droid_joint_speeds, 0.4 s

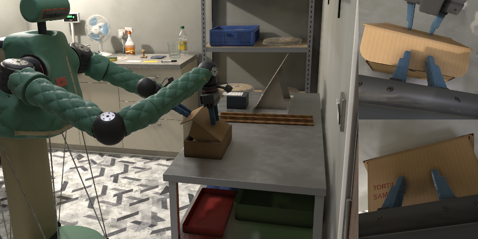R joints 74 23 -67 91 67 -102 61, 857 -6 128, 14 0 -99, 1 -100 0, 50. L joints 58 27 -67 125 8 -100 71, 736 -7 154, 86 1 -51, 1 -100 0, 30. Torso joints 644. Base. Camera 1244 -1704 666, -29 91 -29, 95 29 -4

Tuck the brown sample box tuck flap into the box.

[-0.01, 0.00, 0.00, 0.01, -0.01, 0.00, 0.00, 0.55, -0.07, 0.05, -0.15, -0.08, -0.37, 0.23, 0.10, 0.73, 0.002, 0.000, 0.000, 0.000]
